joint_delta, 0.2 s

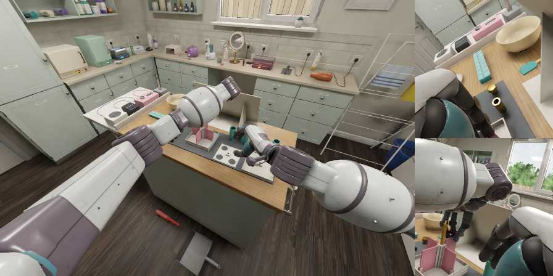R joints 42 59 -49 140 8 -61 84, 570 -124 203, 43 37 -83, 90 -7 43, 50, tips 22 23 153, 30 93 155, 6 94 154. L joints 77 5 -63 62 19 -111 105, 849 7 129, 3 2 -100, -41 -91 -3, 0, tips 22 -47 153, 30 -67 155, 6 -68 154. Torso joints 553. Base. Head 0 43. Camera 132 0 648, 73 0 -68, 0 -100 0

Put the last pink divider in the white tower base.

R500500500500500500500501t500499500i500500500m500500500 L499502503499504505493500t502490497i499508497m500503499 B500500500
